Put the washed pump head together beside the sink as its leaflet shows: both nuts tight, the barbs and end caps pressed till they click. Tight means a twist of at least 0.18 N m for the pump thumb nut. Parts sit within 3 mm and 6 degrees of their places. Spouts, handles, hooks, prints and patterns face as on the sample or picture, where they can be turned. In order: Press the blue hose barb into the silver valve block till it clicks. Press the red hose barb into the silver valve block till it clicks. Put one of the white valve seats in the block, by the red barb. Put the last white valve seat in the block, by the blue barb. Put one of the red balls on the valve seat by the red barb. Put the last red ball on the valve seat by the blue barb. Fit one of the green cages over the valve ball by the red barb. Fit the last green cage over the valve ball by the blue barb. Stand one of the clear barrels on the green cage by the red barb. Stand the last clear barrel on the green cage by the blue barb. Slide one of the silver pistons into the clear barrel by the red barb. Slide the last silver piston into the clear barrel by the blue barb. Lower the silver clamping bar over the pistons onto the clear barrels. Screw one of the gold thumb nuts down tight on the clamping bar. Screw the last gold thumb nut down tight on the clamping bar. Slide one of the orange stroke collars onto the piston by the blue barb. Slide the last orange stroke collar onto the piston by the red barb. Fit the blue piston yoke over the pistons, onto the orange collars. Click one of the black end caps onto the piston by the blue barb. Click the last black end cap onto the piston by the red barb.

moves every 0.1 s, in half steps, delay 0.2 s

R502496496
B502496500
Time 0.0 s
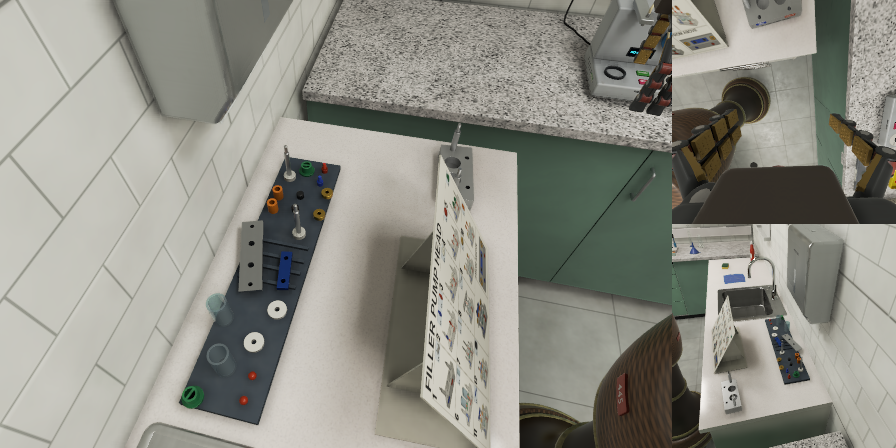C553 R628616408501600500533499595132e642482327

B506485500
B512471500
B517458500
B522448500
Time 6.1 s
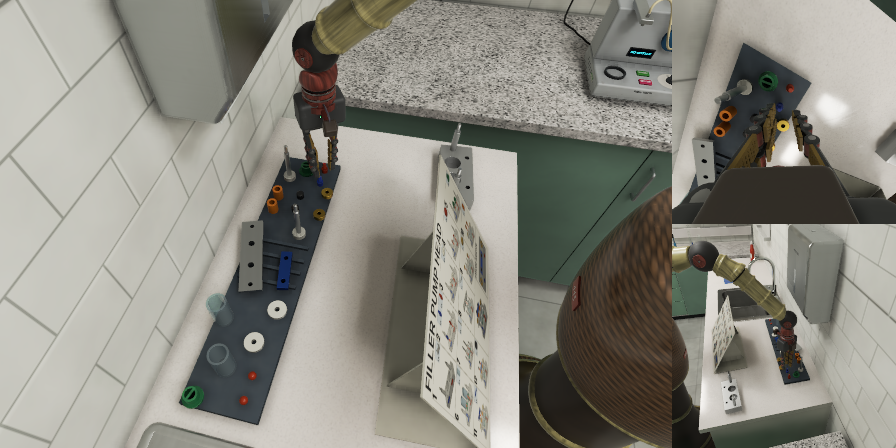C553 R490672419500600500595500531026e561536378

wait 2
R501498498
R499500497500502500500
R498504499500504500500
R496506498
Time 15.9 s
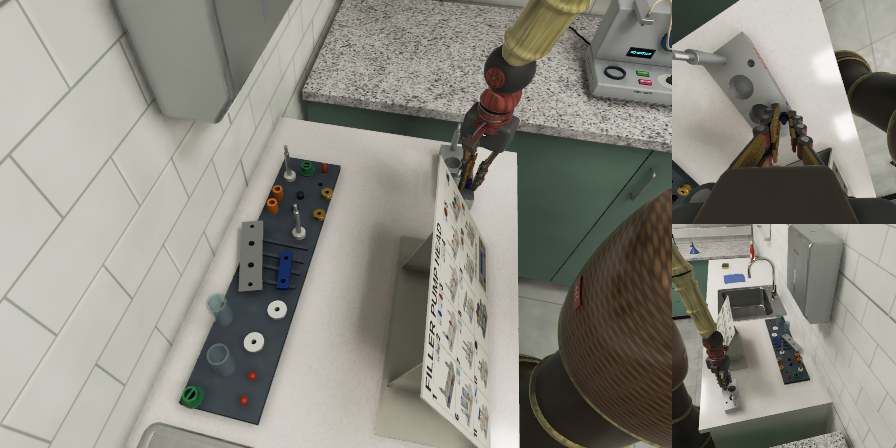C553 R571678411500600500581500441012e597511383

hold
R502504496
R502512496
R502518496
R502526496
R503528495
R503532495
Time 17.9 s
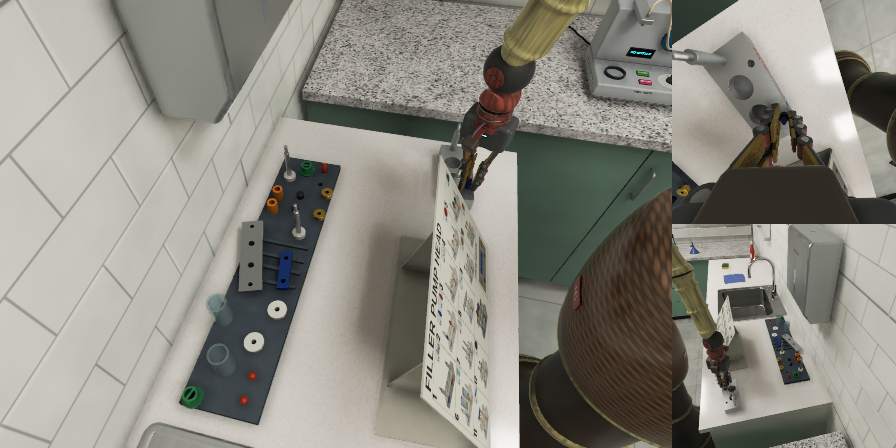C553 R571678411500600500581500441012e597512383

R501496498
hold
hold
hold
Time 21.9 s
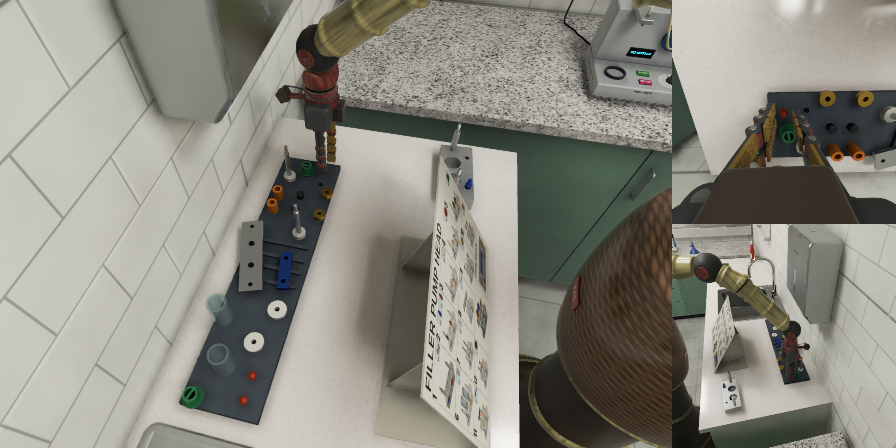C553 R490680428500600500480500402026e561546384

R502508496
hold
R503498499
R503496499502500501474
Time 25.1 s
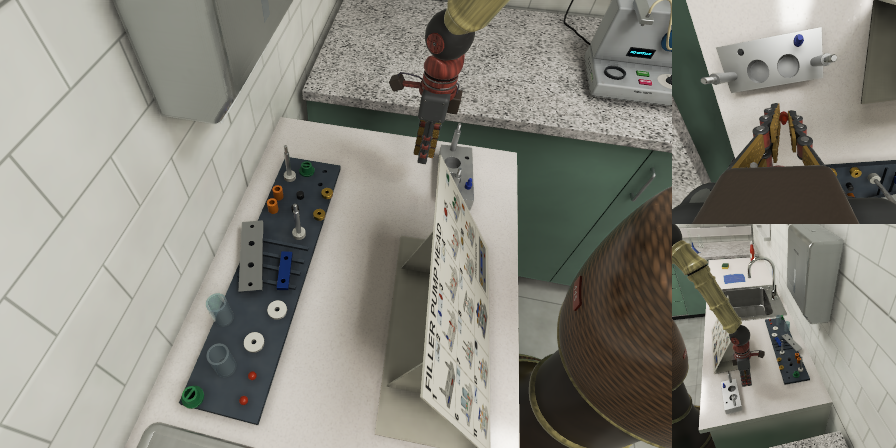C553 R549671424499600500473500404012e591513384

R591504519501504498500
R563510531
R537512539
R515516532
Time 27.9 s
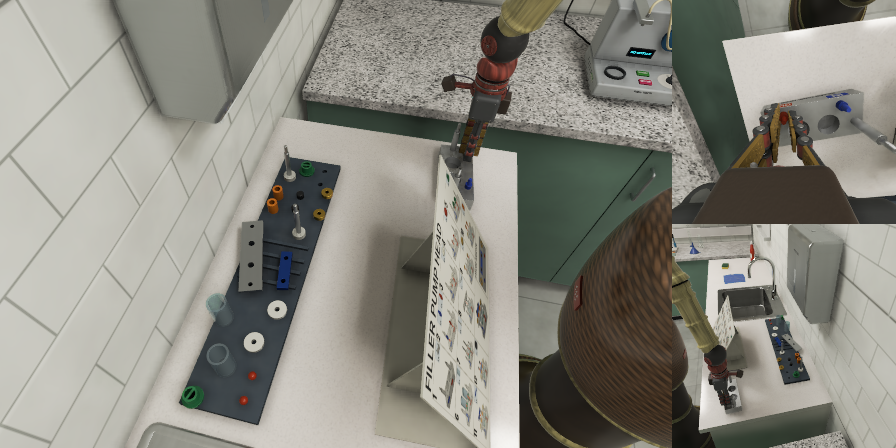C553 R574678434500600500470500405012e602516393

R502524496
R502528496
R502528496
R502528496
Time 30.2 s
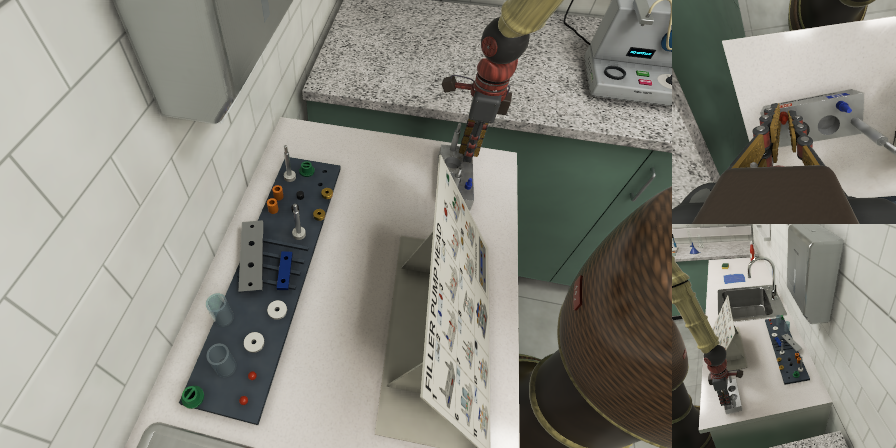C553 R574679433500600500470500405012e602516393

hold
hold
hold
hold
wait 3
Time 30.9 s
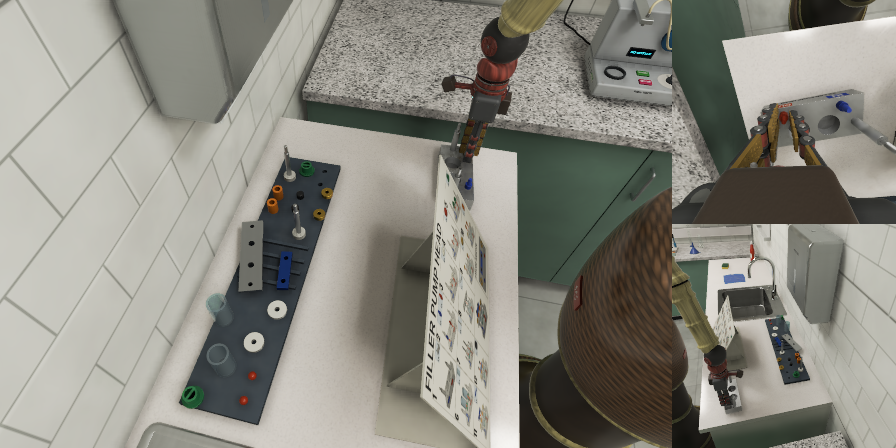C553 R574679434500600500470500405020e602516393

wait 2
R502480496
R500462496
R499440488
R495432475500500500525
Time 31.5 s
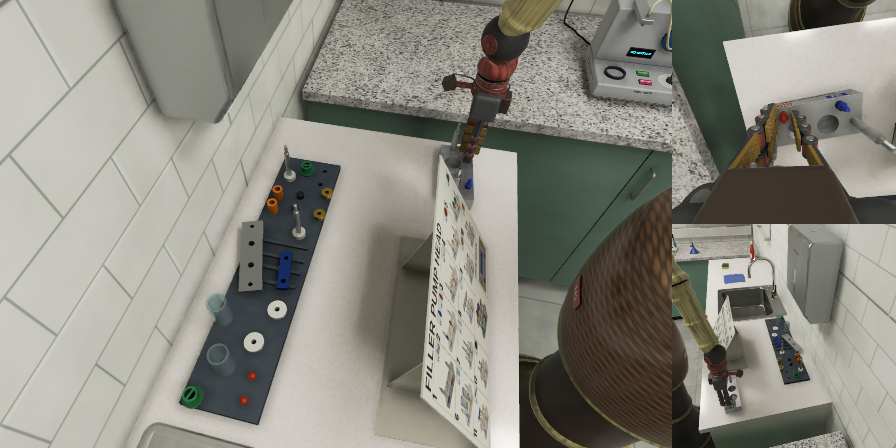C553 R574677434500600500470500405022e603516393

R477428461500496500500
R455434451500492500500
R427448445498488499500
R406462446498484499500
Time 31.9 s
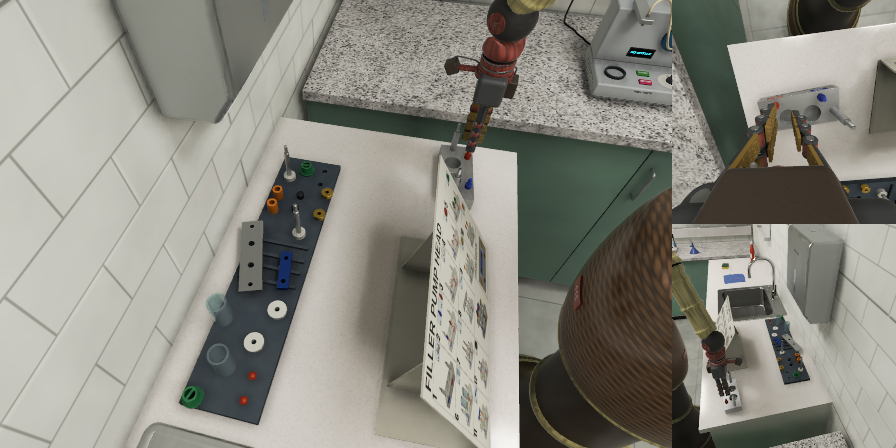C553 R571664428500600501472501404024e605506385

R395478445497482501500
R397488442499482502500
R400496436499482502500
R403498431499480502500
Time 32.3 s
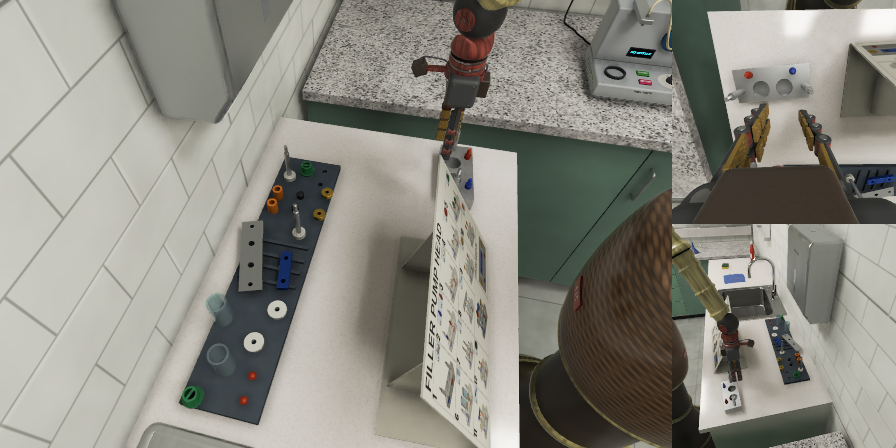C553 R553657418501600500482500402047e598503376

R404504427499482502500
R405508426499482502500
R409510423499482502500
R412512420499482502500
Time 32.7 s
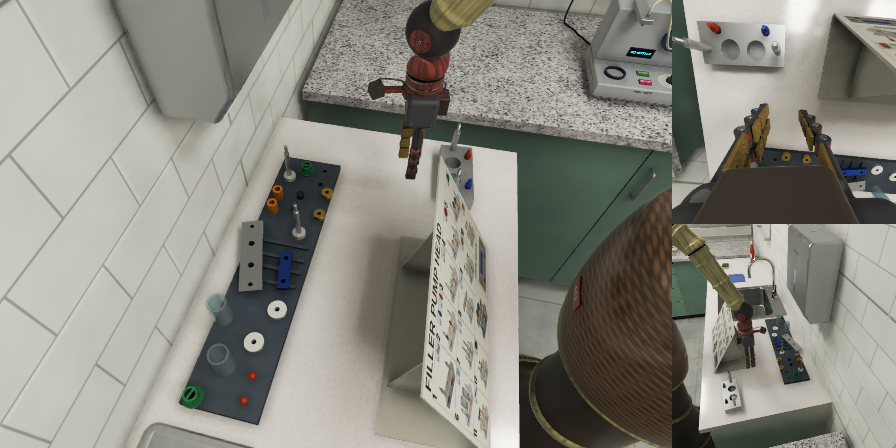C553 R533658404501600501495501400047e588505369

R417514416499482502500
R419516412499482502500
R421514411499482502500
R424516410499482502500
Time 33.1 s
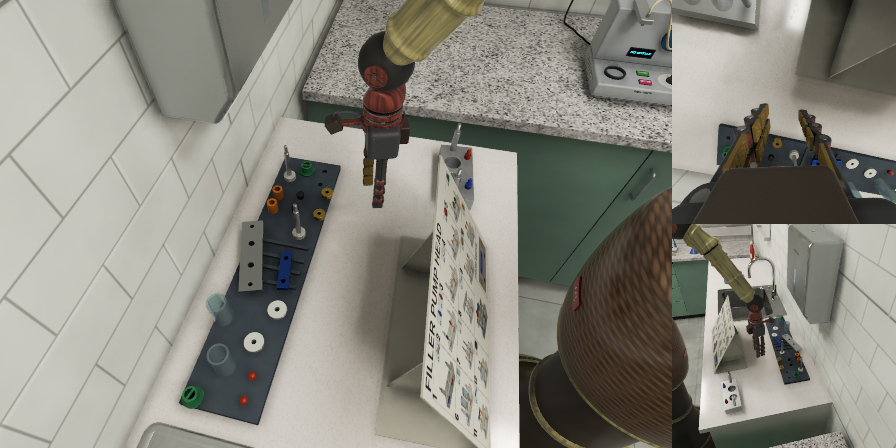C553 R515661388501600501507501400047e577509361

R426518411499482502500
R427518410499482502500
R427518410497482501500
R428518408497482501500
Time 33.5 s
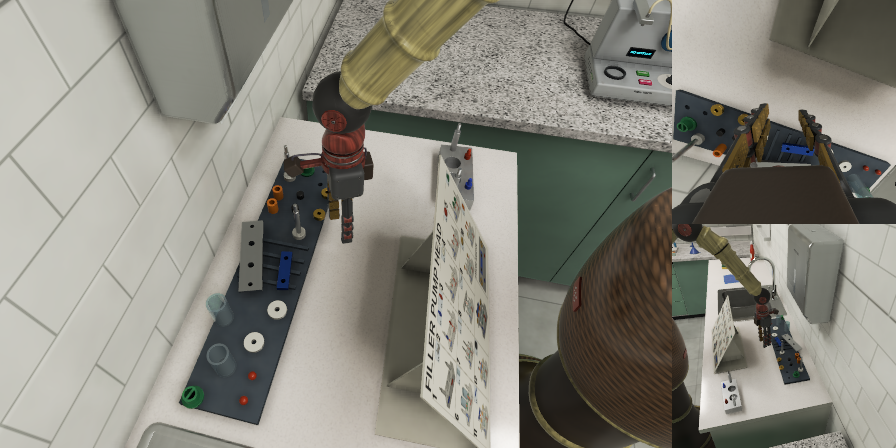C553 R498665367501600501521501402047e565517349

R429518410499482502500
R429518409499482502500
R431518410499482502500
R431518410498482504500
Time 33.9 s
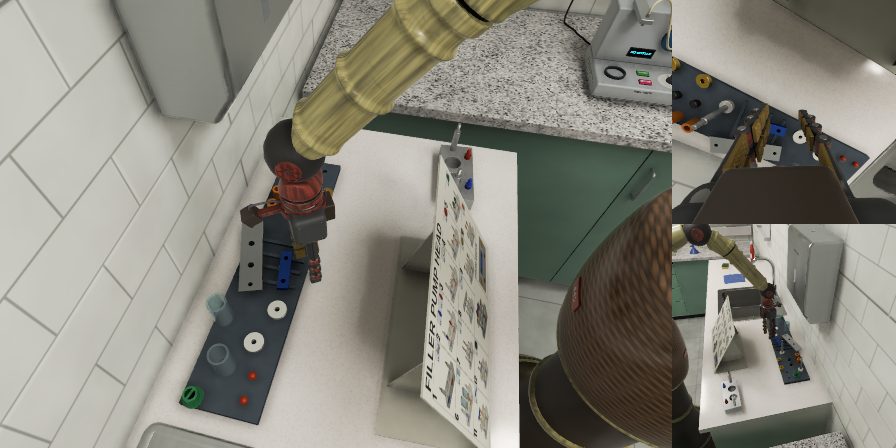C553 R485669351501600501532501405047e558523341

R434520413498484504500
R438520419497486501500
R446520433497490501500
R459522448
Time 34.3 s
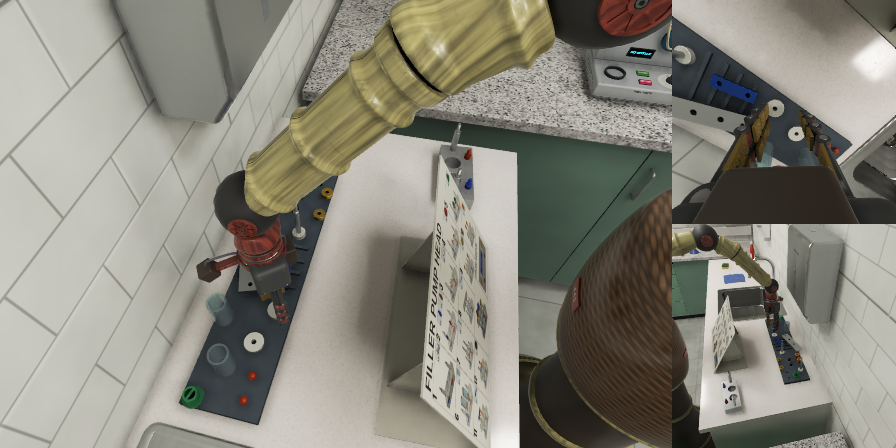C553 R470674332500600501543501410047e550532331

R477520470
R489514486
R497506496
hold
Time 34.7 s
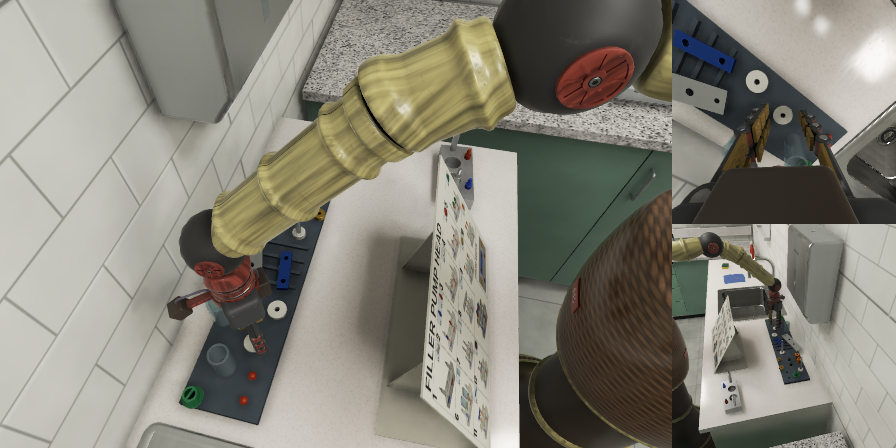C553 R463679323501600500546500411047e545542325

hold
hold
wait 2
R504496504
R506494505
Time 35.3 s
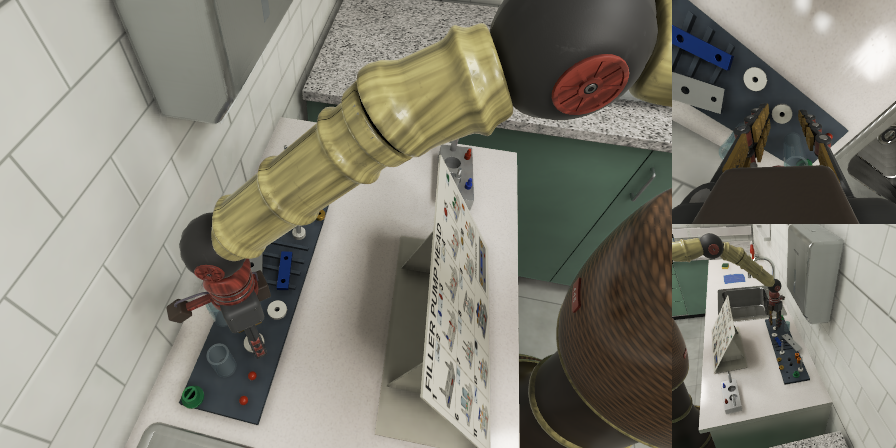C553 R462680322500600500546500411047e545543325

hold
hold
hold
hold
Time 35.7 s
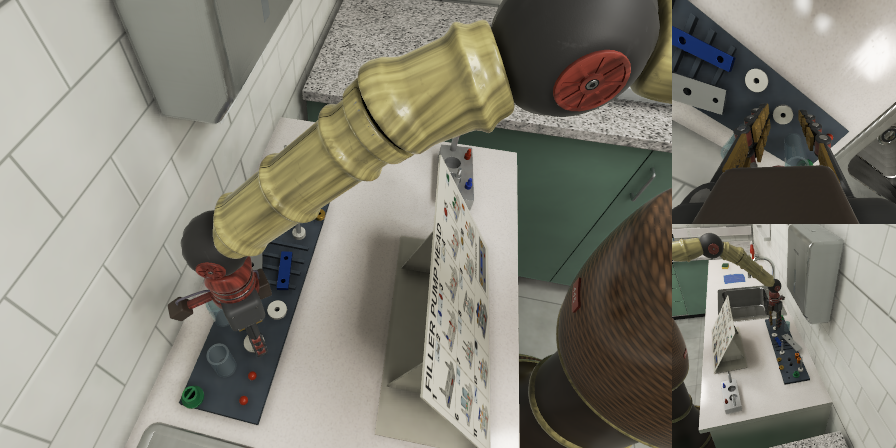C553 R463679323500600500546500411047e545543325

R500500500500486500500
R499504502500470500500
R497506501500462500500
R497506501500460500500
R498506499499458502500
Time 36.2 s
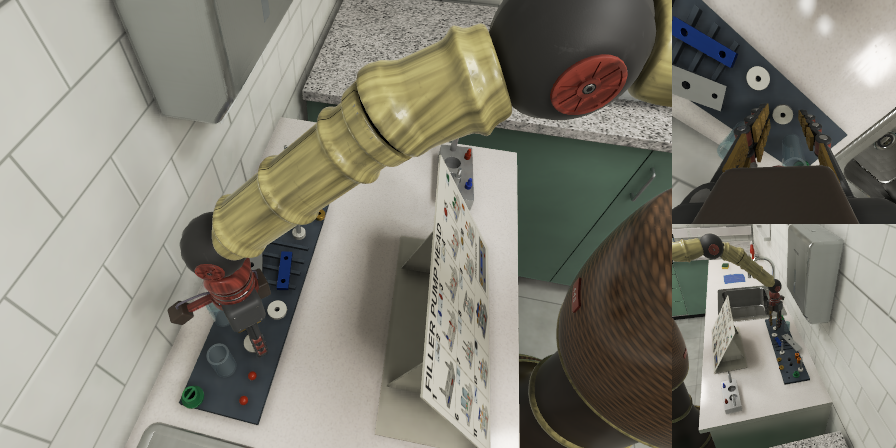C553 R462680323500600500554500416047e544544325

R500508500499460502500
R502510501499474502500
R504512502
hold
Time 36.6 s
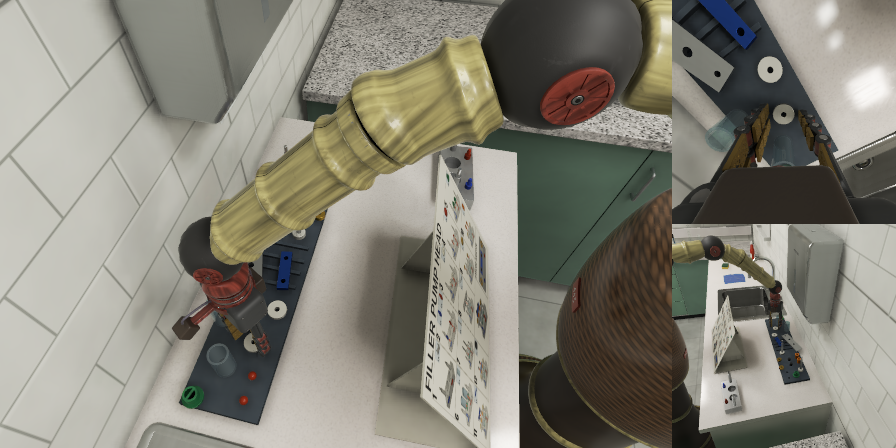C553 R461682322500600500575500434047e544546325

hold
R502494501
R504496502500500500483
hold
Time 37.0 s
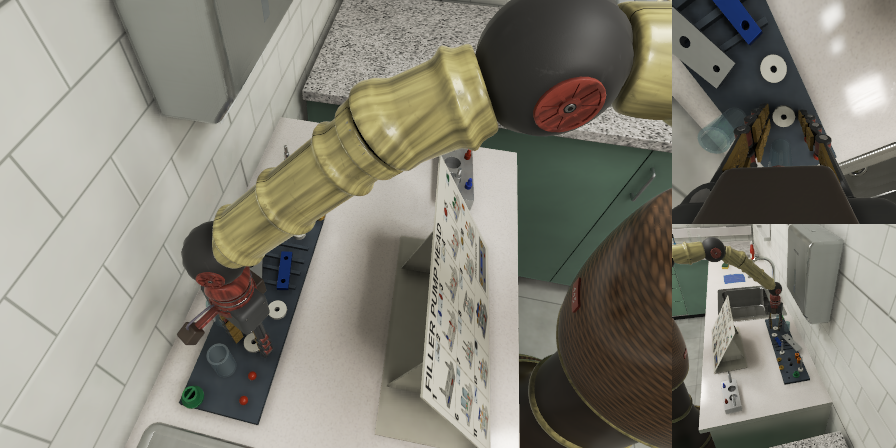C553 R461684323500600500578500438047e543547325

hold
hold
hold
hold
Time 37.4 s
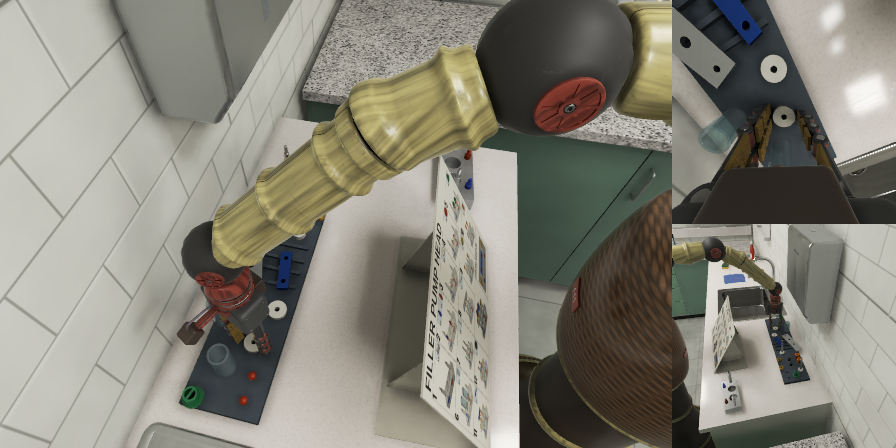C553 R461684323500600500578500438039e543548325

hold
hold
hold
hold
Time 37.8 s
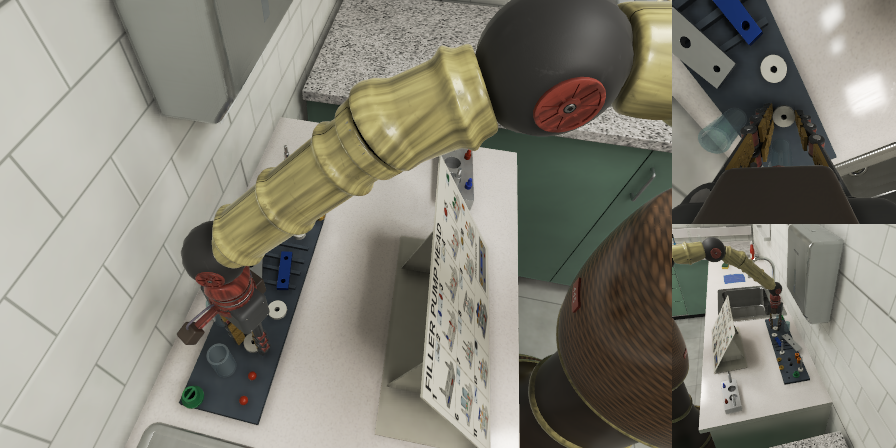C553 R461684323500600500578500438035e543548325

R505482503
R511468510
R529458535502498501500
R552462562500496500500
R565466584500492500500
R571470594499490497500
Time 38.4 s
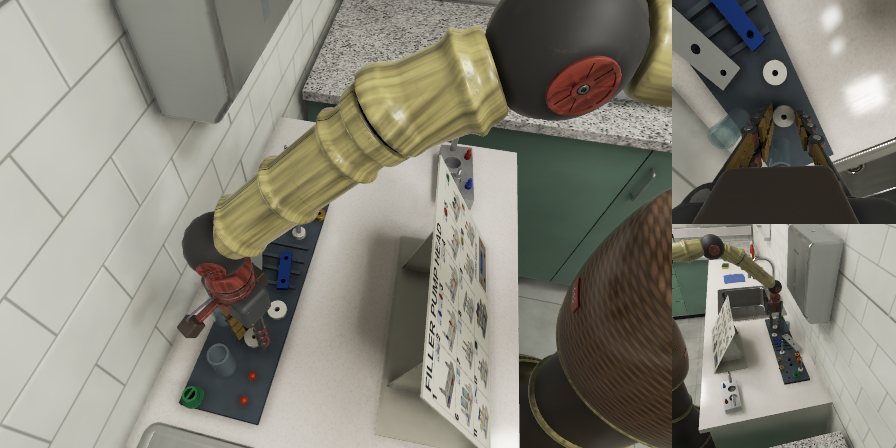C553 R463680325500600500579500438035e545543327

R575478596501490498500
R575482596501490498500
R578486595501488498500
R577488597501488498500
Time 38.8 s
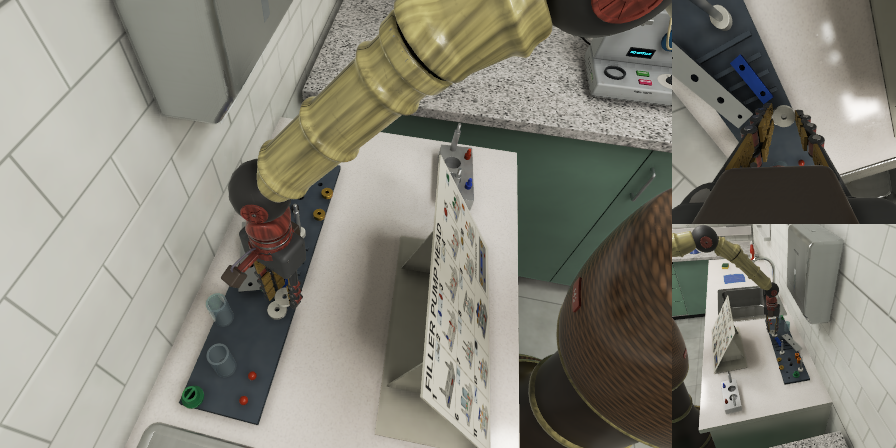C553 R476675343500600500582500443035e552531337

R579490596501488498500
R577490597500488500500
R577490597500488500500
R579492596501488498500
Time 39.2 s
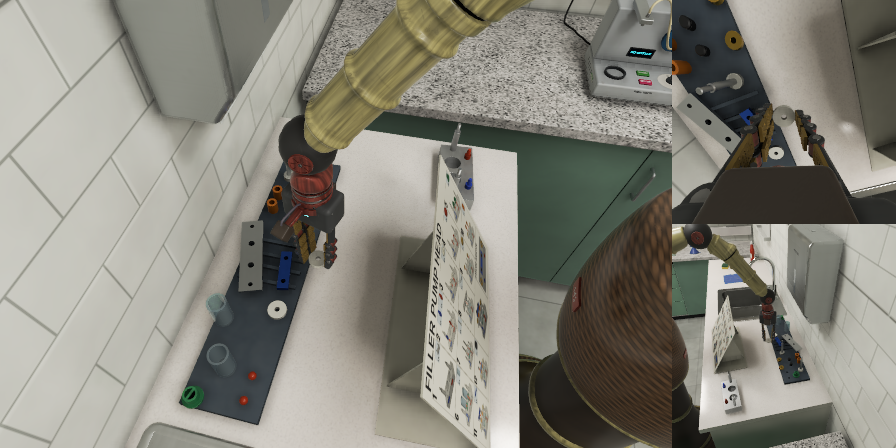C553 R493673364500600500587500451035e562523350

R579492596503488499500
R579492593503488499500
R581492592501488498500
R581492592501488498500
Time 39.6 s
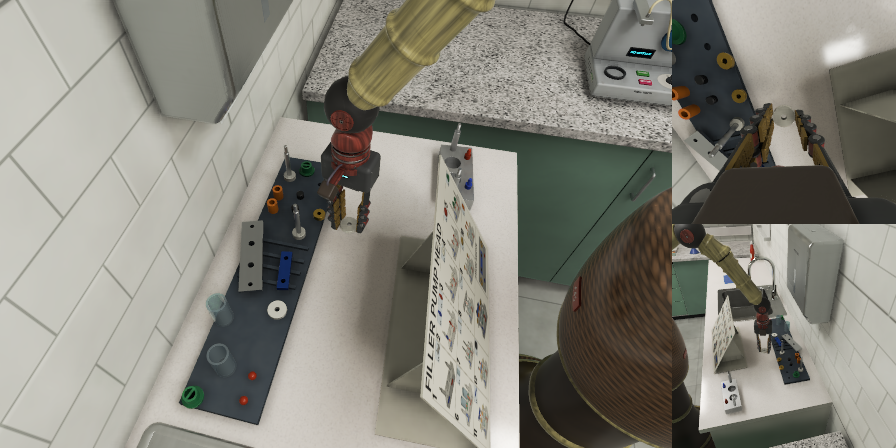C553 R506672381500600500591500458035e568519358

R581494592503488499500
R585496590503488499500
R589498585505488498500
R592498580507488499500
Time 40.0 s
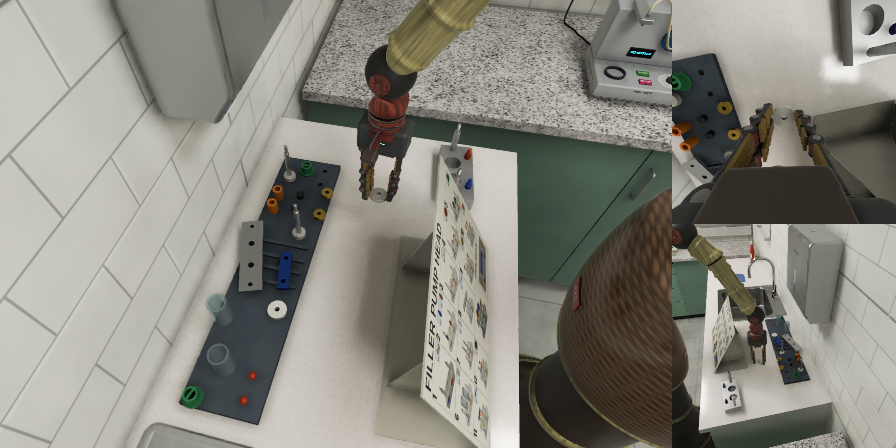C553 R522671400500600500594500465035e576516369

R596500571508488497500
R602504565508490497500
R604506557509490496500
R599510548509490496500
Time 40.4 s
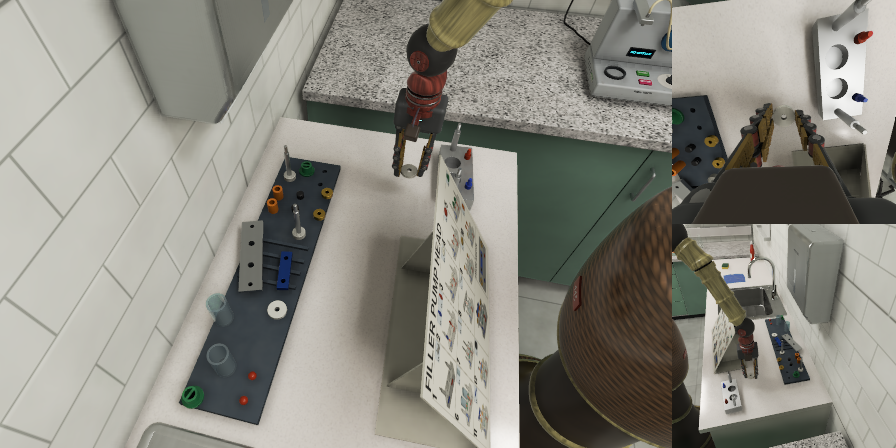C553 R540671417500600503596501474035e586514378

R585512536508494497500
R568514525506498496500
R545516513
R521514506
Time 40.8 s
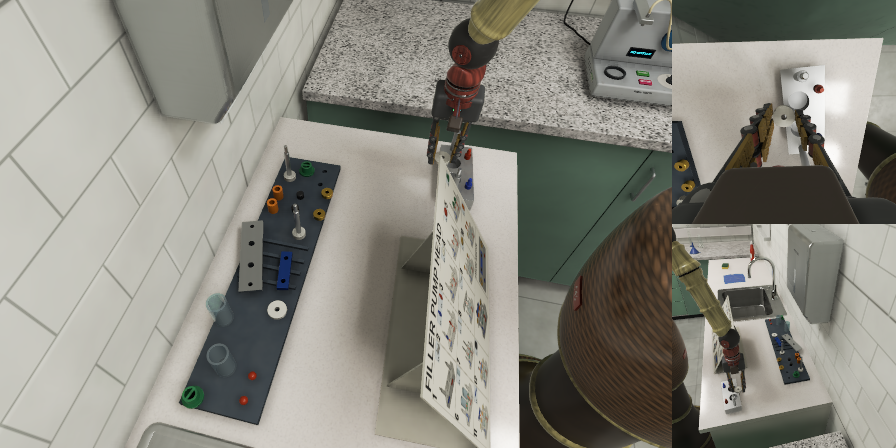C553 R559674428501600508598501480035e595513384

R509510500
hold
hold
hold
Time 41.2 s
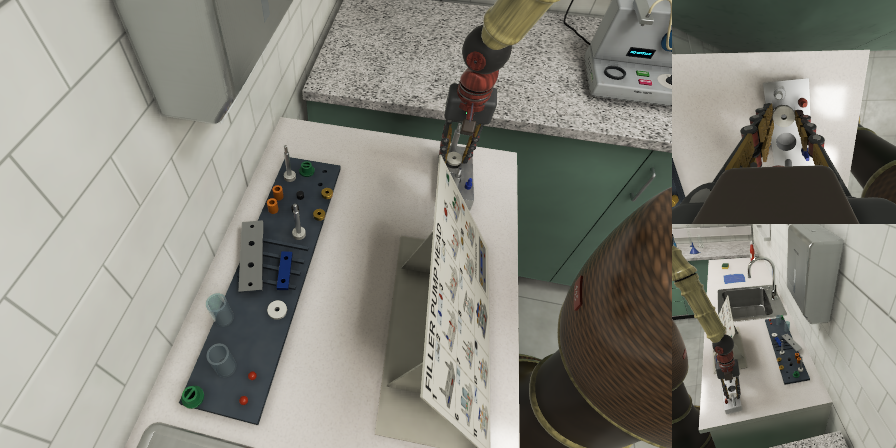C553 R565677430503600509598499480035e596515386

hold
R500496496
R498496495
hold
